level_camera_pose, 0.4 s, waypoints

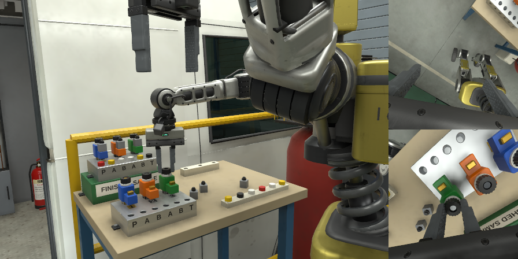R -91 268 883, 0 100 0, -99 0 -15, 26. L -36 -20 477, 0 100 0, 55 0 84, 110. Base. Camera 391, 0 17 99, 100 2 0
R477567471500600500401500485026 L491495369500600500555500584110 B500500500

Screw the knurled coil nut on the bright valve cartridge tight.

R477567471500600500428500570018
